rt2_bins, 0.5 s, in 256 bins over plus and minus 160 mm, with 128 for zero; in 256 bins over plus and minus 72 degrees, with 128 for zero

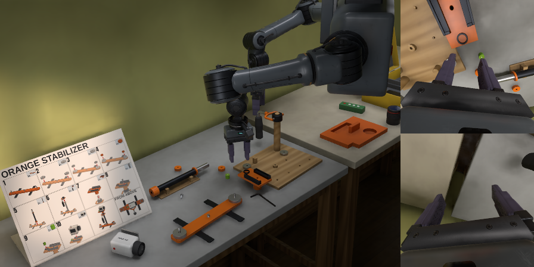R 395 -309 104, 0 0 -100, 0 100 0, 94. L 385 89 90, 0 0 -100, 88 47 0, 46. Base. Camera -32 1708 1049, 29 -84 -46, -95 -30 -6

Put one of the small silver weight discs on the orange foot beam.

0 128 128 128 128 128 128 0 117 88 120 128 128 127 131 128 128 128
